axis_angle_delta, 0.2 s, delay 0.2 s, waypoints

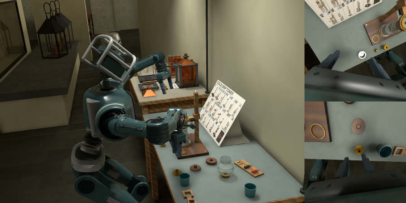R 334 -222 106, 0 0 -100, 28 -96 0, 38. L 400 277 269, 20 -15 -97, -61 -79 0, 92. Base. Camera 49 -1575 897, 12 93 -35, 99 -16 -7

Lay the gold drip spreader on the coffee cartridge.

right position: -0.6 -1.6 -3.7; rotation: -0.08 -1.00 -0.04 2.0
left position: 0.0 0.0 0.0
base: 0.0 0.0 0.0
